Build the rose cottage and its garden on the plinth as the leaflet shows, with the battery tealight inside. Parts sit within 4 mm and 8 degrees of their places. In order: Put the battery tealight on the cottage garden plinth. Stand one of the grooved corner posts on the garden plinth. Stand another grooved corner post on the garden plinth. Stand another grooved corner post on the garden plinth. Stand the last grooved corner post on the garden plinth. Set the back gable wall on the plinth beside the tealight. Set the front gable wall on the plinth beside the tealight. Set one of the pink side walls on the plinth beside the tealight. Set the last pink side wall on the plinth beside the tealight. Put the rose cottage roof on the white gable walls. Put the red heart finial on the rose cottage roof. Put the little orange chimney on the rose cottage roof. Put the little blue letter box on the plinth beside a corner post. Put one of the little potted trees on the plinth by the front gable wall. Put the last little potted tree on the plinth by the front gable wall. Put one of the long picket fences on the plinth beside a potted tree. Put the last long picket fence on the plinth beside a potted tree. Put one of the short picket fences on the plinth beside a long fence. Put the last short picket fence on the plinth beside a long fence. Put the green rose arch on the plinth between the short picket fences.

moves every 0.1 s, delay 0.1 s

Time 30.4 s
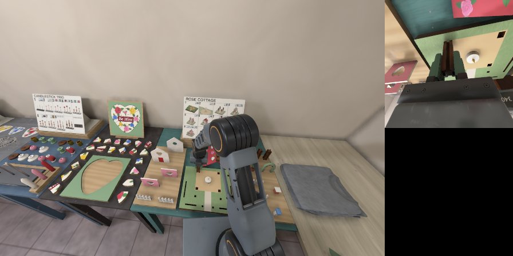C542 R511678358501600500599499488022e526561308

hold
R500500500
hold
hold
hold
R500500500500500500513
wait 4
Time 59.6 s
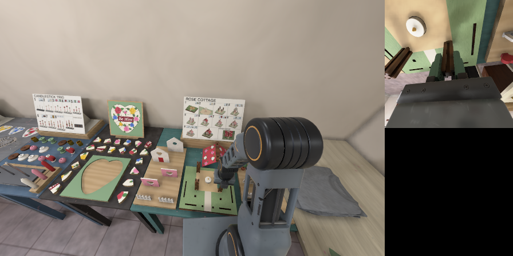C542 R540675327500600501599500489022e540549290

R501506501
R500506501
hold
R500501500
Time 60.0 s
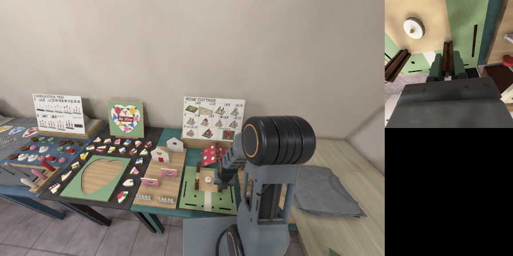C542 R540678327500600500599500489022e540550293

hold
hold
R500501500500500500513
hold
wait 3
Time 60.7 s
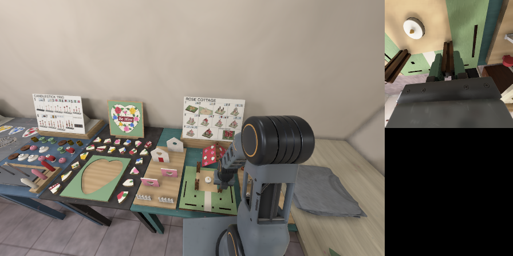C542 R540678327500600500599500489022e540550293

hold
hold
hold
R500490500
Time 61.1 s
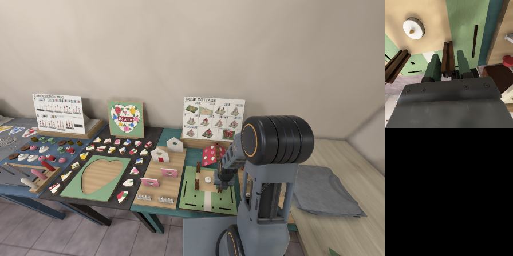C542 R540678327500600501599500489035e540550293

R499479501500501500491
R492471507500505500500
R482471515500511500500
R470477526500519500500
